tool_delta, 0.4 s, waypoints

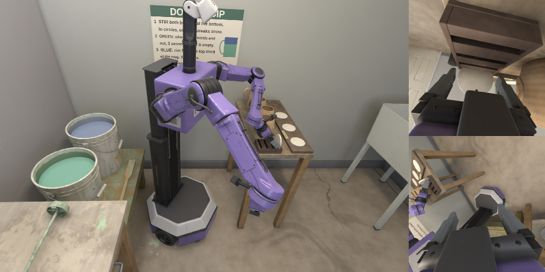R 218 648 515, 13 82 55, -28 57 -78, 94. L 452 789 1047, 72 70 4, -6 0 100, 94. Base. Camera 1629, 3 60 80, 100 -5 0

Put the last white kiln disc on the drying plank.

R500500500 L500500509500500500500 B500500501
